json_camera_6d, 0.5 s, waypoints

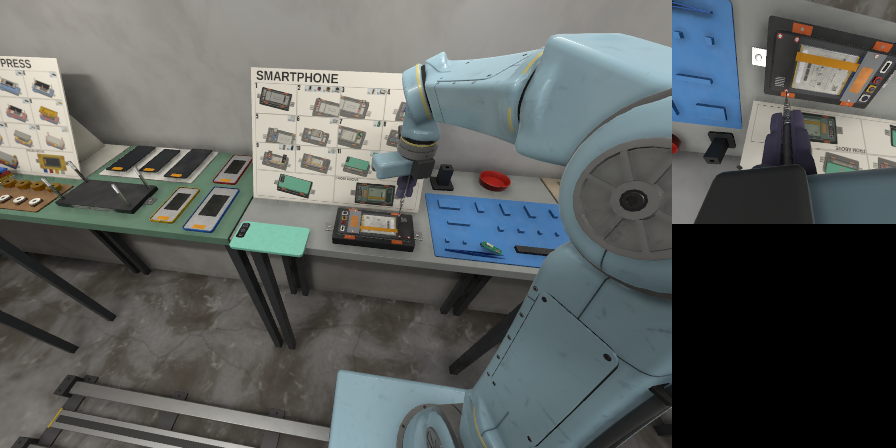R 147 -69 524, 0 70 71, -97 18 -17, 7. Base. Head 8 46. Camera 428, 0 -70 -72
{"arm": {"position": [0.147, -0.069, 0.524], "rotation": [0.247, 0.689, -0.681, -0.969, 0.178, -0.171], "gripper": 0.007}, "base": [0.000, 0.000, 0.000], "head": [0.141, 0.802]}

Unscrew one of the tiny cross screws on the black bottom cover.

{"arm": {"position": [0.145, -0.066, 0.529], "rotation": [0.839, 0.381, -0.388, -0.543, 0.604, -0.583], "gripper": 0.000}, "base": [0.000, -0.001, 0.000], "head": [0.140, 0.802]}
